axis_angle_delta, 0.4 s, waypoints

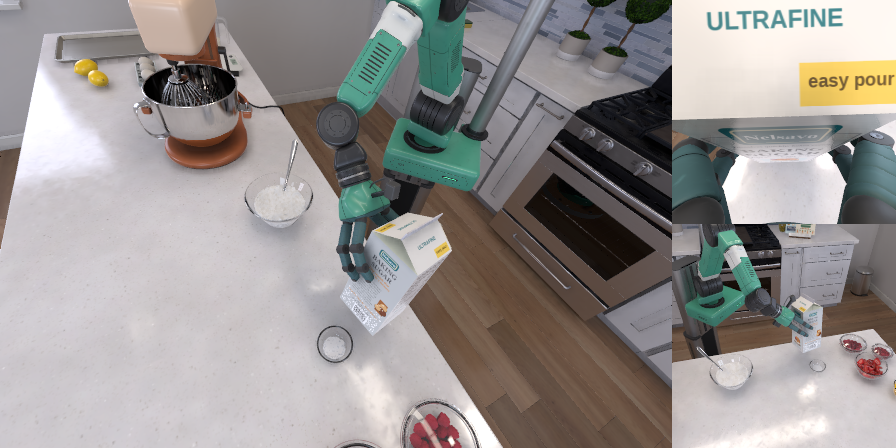R 621 -33 189, 51 56 -65, 83 -52 19, 91, tips 18 -55 147, 18 52 147, -18 52 147, -18 -54 147. Camera 942 -56 652, -62 -14 -77, -32 94 9

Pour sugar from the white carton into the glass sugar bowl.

position: -2.2 -9.7 2.8; rotation: -0.51 -0.85 0.14 15.1; gripper: 7.6; thumb: 0.0 1.7 0.0; index: 0.0 -2.7 -0.2; middle: 0.0 -2.6 -0.1; ring: 0.0 2.7 -0.1
